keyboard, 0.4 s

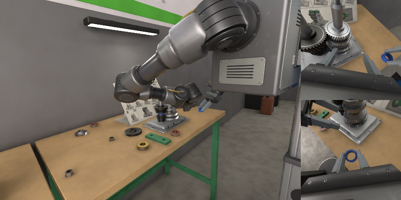R 309 277 912, -70 71 -11, -16 -1 99, 35. L 168 258 860, -10 61 79, 99 1 12, 80. Base. Camera 358, -1 22 98, 100 6 0

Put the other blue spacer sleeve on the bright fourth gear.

R> a61 r63 w25 e1 x35 L> a78 f31 s63 e13
